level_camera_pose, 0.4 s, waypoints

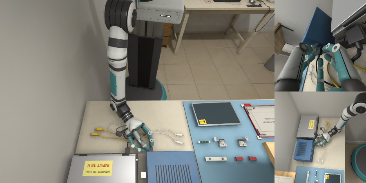R 50 672 149, 58 20 -79, 21 90 38, 29, tips 0 -24 146, 23 -7 146, 13 16 146, -13 19 146, -23 -7 146. Base. Camera 1525, 0 82 57, 100 0 0
R512668287558520421521590538029t500500500i500500500m500500500r500500500l500500500 B500500500

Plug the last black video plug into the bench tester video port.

R511668289556531423515587546041t500499500i507497500m505509501r493504500l498500500
